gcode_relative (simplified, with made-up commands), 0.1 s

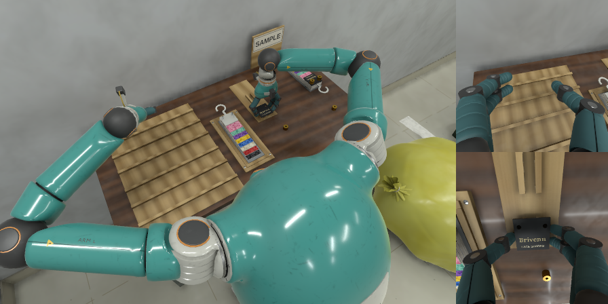R 461 -249 23, 0 -2 -100, -3 -100 2, 54, tips 0 -35 146, 12 36 147, -12 36 147. L 558 193 185, 72 -23 -65, -30 -95 0, 63, tips 0 41 146, 12 -40 147, -12 -40 146. Base. Camera -96 240 811, 49 -28 -83, -53 -85 -3

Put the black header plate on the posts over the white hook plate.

T1 G91 G1 X0.0 Y0.0 Z0.0 A0.0 B0.0 C0.0 S37.5
T1 M100 (thumb) 0.0 6.5 -1.9
T1 M100 (index) 0.0 -1.6 -0.9
T1 M100 (middle) 0.0 -1.8 -0.9
T2 G91 G1 X0.0 Y0.0 Z0.0 A0.0 B0.0 C0.0 S63.6
